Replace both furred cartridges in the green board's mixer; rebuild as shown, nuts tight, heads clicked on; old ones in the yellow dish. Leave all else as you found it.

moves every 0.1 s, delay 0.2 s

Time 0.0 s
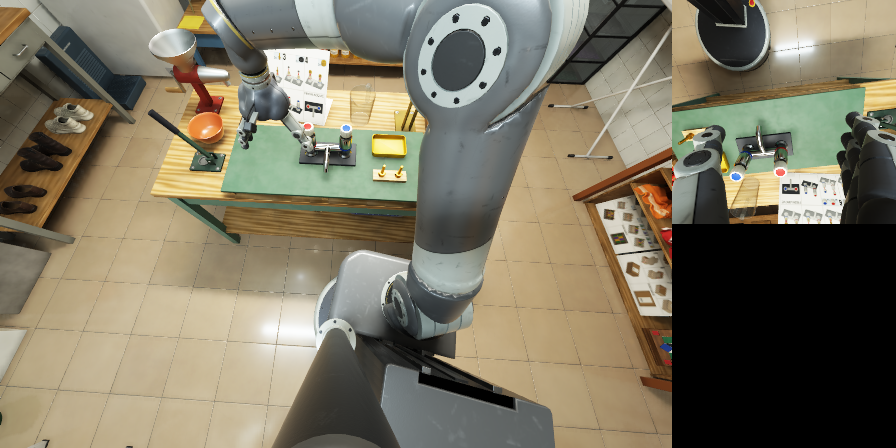C568 R462625365500600500403500525152t500408676i530590678m500590678r470590678e532529301 E514568

hold
R501500500
B500500501
B501500503
R502500500 B502500505
R502500500500501500500 B502500507
R503499500 B502500508
R504499500500501500500 B502500509
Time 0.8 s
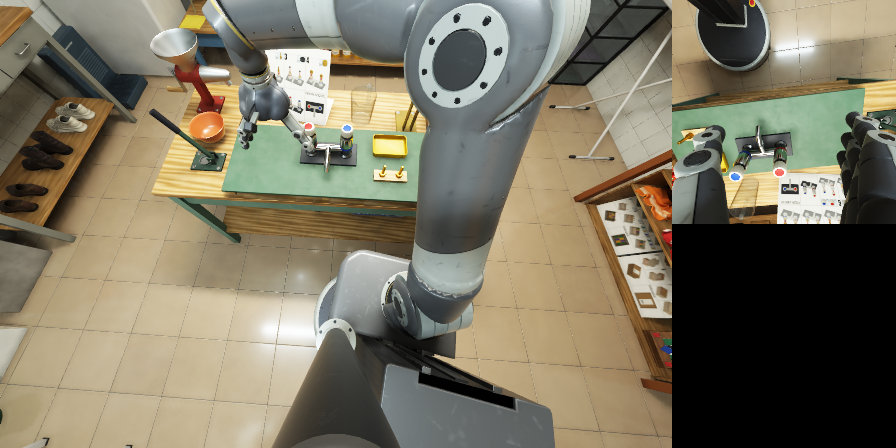C568 R462625365500600500403500525152t500408676i530590678m500590678r470590678e532528301 E514568

R506500501500502500500 B503500510
R508500502500502500500 B503500511
R508500502500502500500 B504500513
R508500502500502500500 B504500514
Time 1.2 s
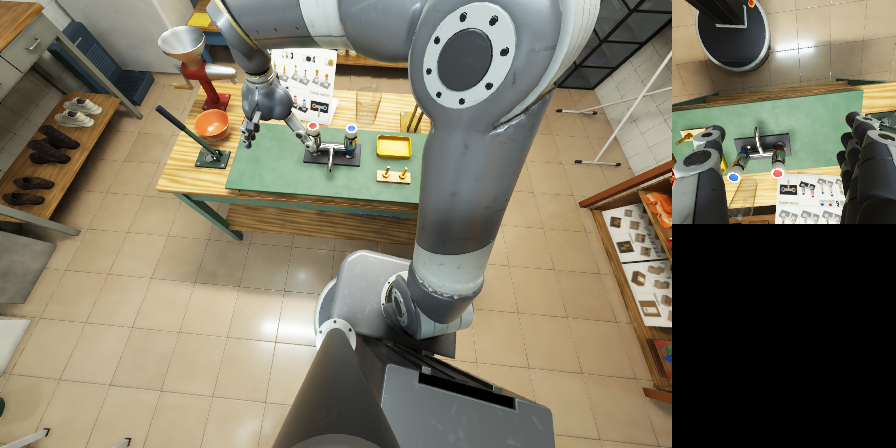C568 R464625366500600500404500527152t500408676i530590678m500590678r470590678e533528300 E514568

R509500502500502500500 B504500516
R511500503500503500500 B505500517
R512499503500503500500 B505500517
R514500504500503500500 B505500518
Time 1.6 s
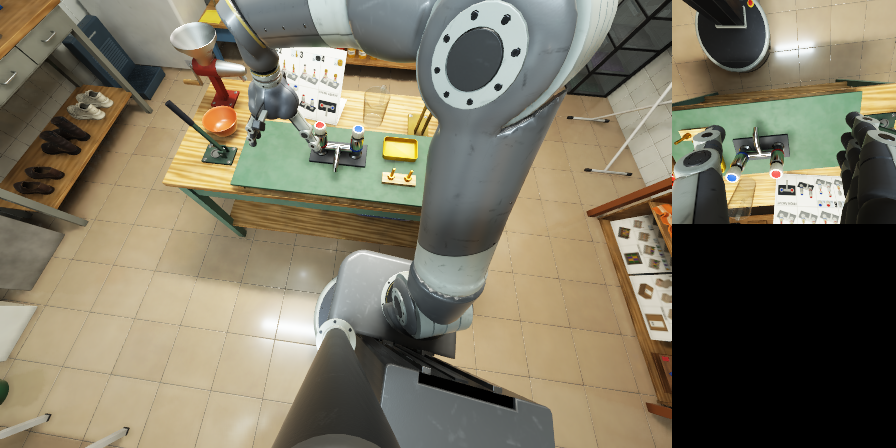C568 R468625367500600500405500530152t500408676i530590678m500590678r470590678e535527299 E514568

R514500503500504500500 B506500519
R514500502500504500500 B506500521
R515500503500503500500 B506500521
R516500503500504500500 B506500522
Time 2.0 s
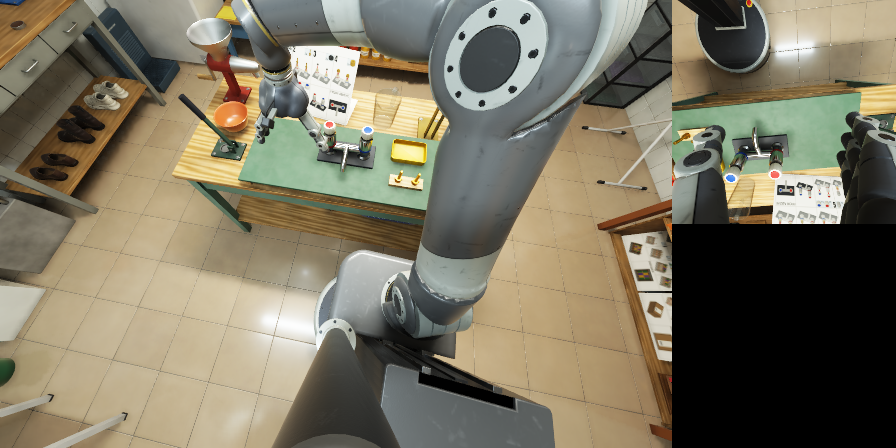C568 R474625368500600500407499536152t500408676i530590678m500590678r470590678e537526297 E514568

R517500503500504499500 B506500522
R518500503500504499500 B507500523
R518499503500505500500 B507500524
R518500503500505500500 B507500524
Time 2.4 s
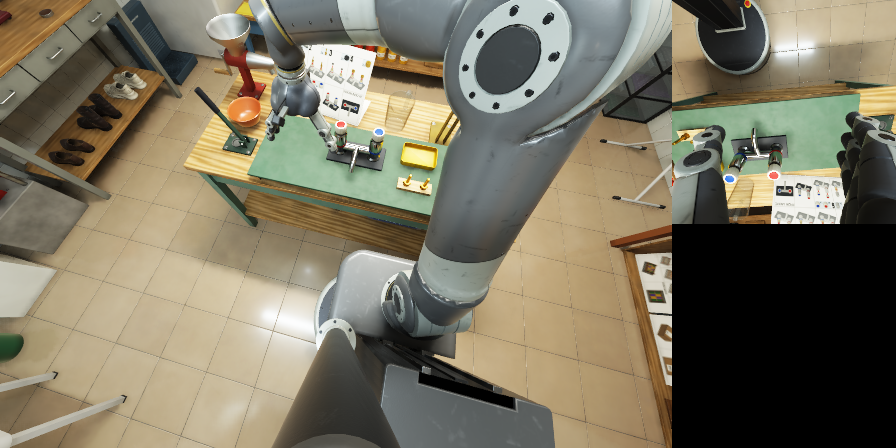C568 R481625369500600500409500541152t500408676i530590678m500590678r470590678e539525295 E514568

R519500502500504500500 B507500524
R520500502500504500500 B507500524
R520500502499505500500 B507500524
R520500502499505500500 B507500524
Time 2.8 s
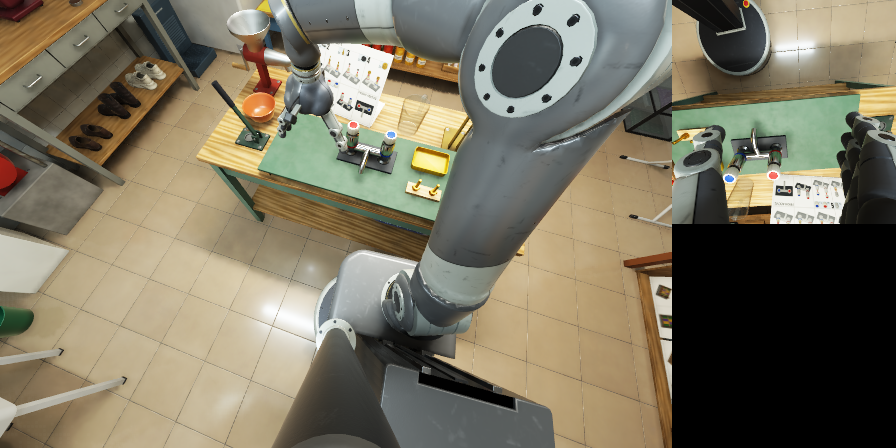C568 R490625371500600501412500547152t500408676i530590678m500590678r470590678e541523292 E514568

R520500502500505500500 B507500525
R519500501500505500500 B507500525
R519499500500504500500 B507500524
R520500501500504499500 B506500523
